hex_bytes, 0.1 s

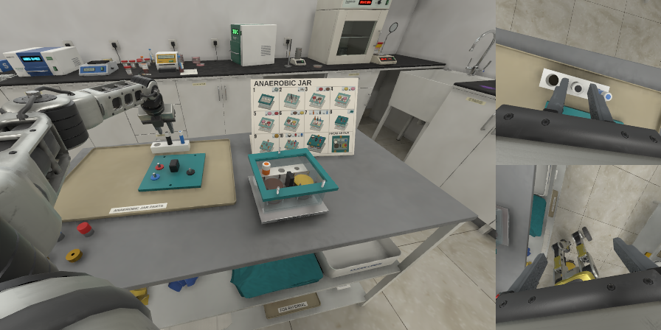R 361 91 40, 0 100 0, 68 0 -73, 110. L -326 353 669, -9 90 44, 98 0 20, 33. Base. Camera 450, 0 62 78, 100 0 0

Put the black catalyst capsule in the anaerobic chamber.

8008008008008008000007EF80582C800800800B31800800800
